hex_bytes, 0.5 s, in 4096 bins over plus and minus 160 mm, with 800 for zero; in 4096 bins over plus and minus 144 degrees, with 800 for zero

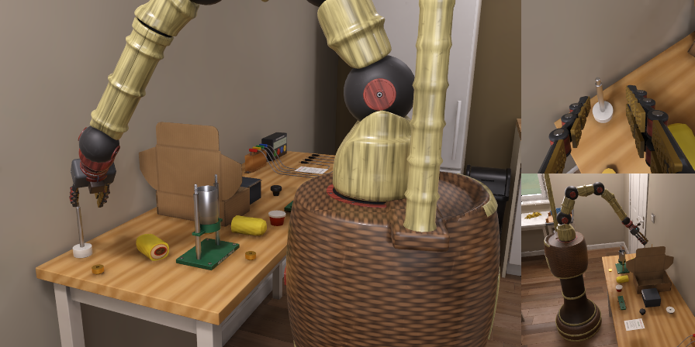R -451 394 1207, -38 66 65, 86 0 51, 48. Base. Camera 1432, 0 26 96, 100 1 0

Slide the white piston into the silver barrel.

7EF7698918178067EAA32800800800
